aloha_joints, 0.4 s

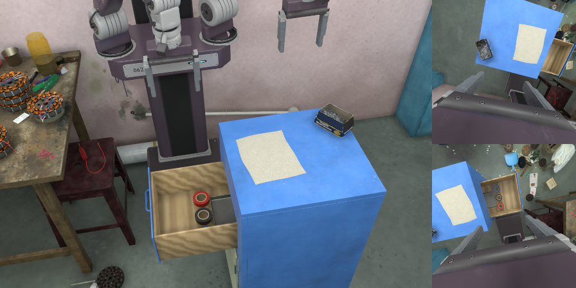R joints -26 33 62 0 85 26, 453 3 538, 0 0 -100, 0 -100 0, 110. L joints 31 17 77 0 86 -29, 380 376 581, 0 0 -100, 3 -100 0, 103. Torso joints 653. Camera 1362 4 1207, -71 8 -70, 16 99 -5
[0.535, 0.299, 1.347, 0.004, 1.493, -0.502, 0.94, -0.451, 0.569, 1.086, -0.001, 1.488, 0.451, 1.00, 0.653]

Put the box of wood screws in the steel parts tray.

[0.578, 0.300, 1.453, 0.060, 1.307, -0.253, 0.81, -0.451, 0.568, 1.087, -0.001, 1.488, 0.451, 1.00, 0.653]
